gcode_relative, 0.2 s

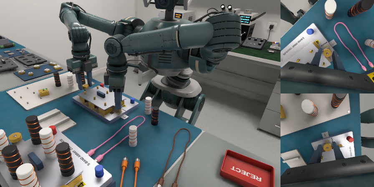R 415 -139 56, 0 0 -100, -100 7 0, 34. L 416 65 57, 0 0 -100, 75 66 0, 34. Base. Camera 823 506 430, -67 -56 -49, -65 76 3

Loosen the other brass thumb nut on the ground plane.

T1 G91 G1 X-0.6 Y0.5 Z0.8 A0.0 B0.0 C-23.9 S33.9
T2 G91 G1 X0.0 Y0.0 Z0.0 A0.0 B0.0 C-23.7 S33.9
